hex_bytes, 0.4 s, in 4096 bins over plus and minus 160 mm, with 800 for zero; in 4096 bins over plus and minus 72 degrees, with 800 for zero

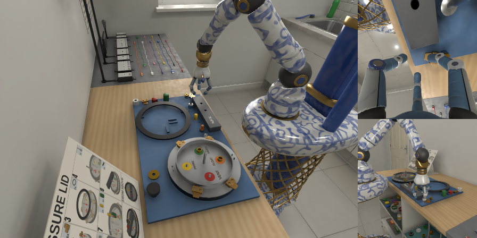R 128 587 939, -1 100 -1, -86 0 51, 50, tips 0 -33 147, 28 17 146, -29 17 146. Base. Camera 639, 2 64 76, 100 -3 0

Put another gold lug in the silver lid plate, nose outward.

8A69117FE7FE7F6634A55800800800800800800800800800800800800
